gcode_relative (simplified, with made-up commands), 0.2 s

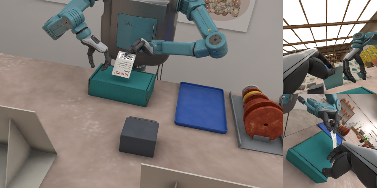R 515 -102 127, 0 2 -100, 7 100 2, 30, tips 15 24 124, 21 69 126, 4 69 125. L 460 9 178, 70 -61 -37, -55 -13 -82, 0, tips 15 -41 123, 17 -52 125, 6 -45 63. Base. Camera 1772 187 747, -87 -6 -50, -14 98 12

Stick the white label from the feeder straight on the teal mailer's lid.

T1 G91 G1 X0.0 Y0.0 Z0.0 A0.0 B0.0 C0.0 S30.0
T2 G91 G1 X2.2 Y-0.8 Z-5.4 A0.6 B-0.2 C0.1 S0.2
